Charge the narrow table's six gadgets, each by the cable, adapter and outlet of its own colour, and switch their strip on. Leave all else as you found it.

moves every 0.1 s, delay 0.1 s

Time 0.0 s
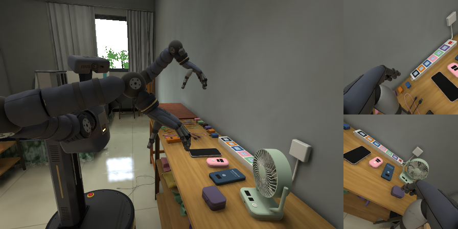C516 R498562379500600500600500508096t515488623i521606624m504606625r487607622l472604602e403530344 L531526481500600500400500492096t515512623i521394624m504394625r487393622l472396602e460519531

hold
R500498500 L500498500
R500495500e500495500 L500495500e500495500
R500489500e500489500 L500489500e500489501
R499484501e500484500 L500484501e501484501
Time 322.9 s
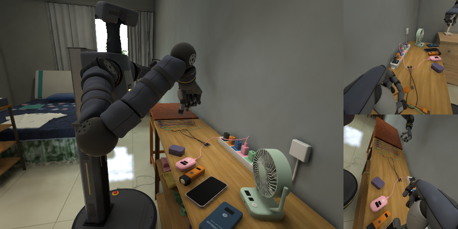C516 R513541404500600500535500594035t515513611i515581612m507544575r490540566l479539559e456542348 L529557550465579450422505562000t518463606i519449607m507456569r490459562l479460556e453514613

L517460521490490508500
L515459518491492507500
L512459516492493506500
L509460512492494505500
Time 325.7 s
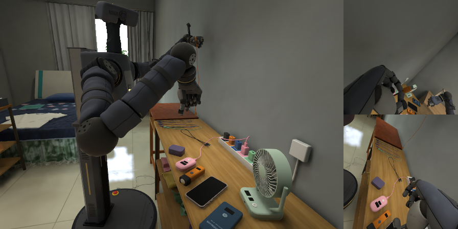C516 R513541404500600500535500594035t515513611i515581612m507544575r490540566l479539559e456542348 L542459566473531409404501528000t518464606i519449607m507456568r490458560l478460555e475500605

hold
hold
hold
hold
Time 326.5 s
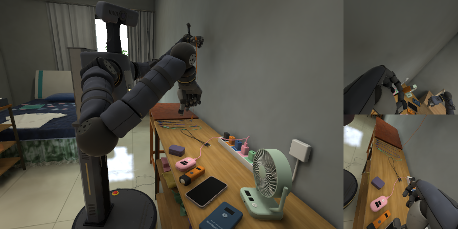C516 R513541404500600500535500594035t515513611i515581612m507544575r490540566l479539559e456542348 L542459566473531409404501528000t518464606i519449607m507456568r490458560l478460555e475500605

hold
hold
hold
hold
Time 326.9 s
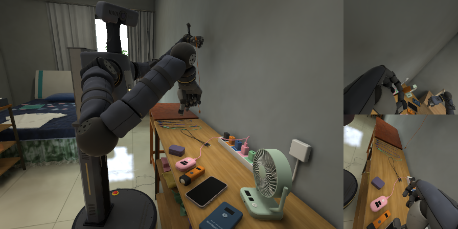C516 R513541404500600500535500594035t515513611i515581612m507544575r490540566l479539559e456542348 L542459566473531409404501528000t518464606i519449607m507456568r490458560l478460555e475500605

hold
hold
hold
hold
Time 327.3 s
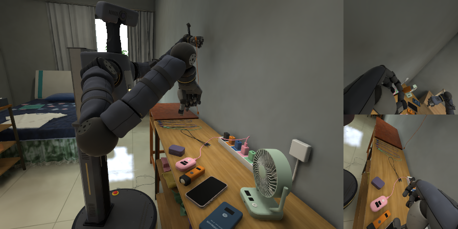C516 R513541404500600500535500594035t515513611i515581612m507544575r490540566l479539559e456542348 L542459566473531409404501528000t518464606i519449607m507456568r490458560l478460555e475500605

hold
hold
hold
hold
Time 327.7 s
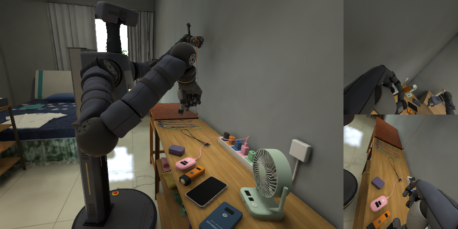C516 R513541404500600500535500594035t515513611i515581612m507544575r490540566l479539559e456542348 L542459566473531409404501528000t518464606i519449607m507456568r490458560l478460555e475500605

hold
hold
hold
hold
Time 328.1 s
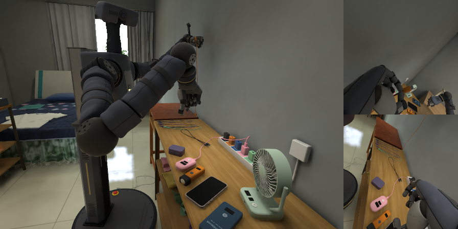C516 R513541404500600500535500594035t515513611i515581612m507544575r490540566l479539559e456542348 L542459566473531409404501528000t518464606i519449607m507456568r490458560l478460555e475500605

hold
hold
hold
hold
